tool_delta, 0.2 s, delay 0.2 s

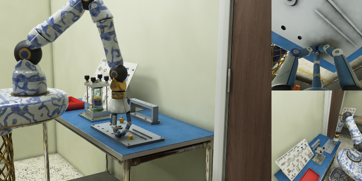R -70 451 1434, 0 100 0, 61 0 -79, 11, tips 0 -13 147, 12 7 147, -13 7 146. Base. Camera 472, 0 19 98, 100 0 0

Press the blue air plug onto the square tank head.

R508486466500500487516t500527481i466480469m534480470 B500500500
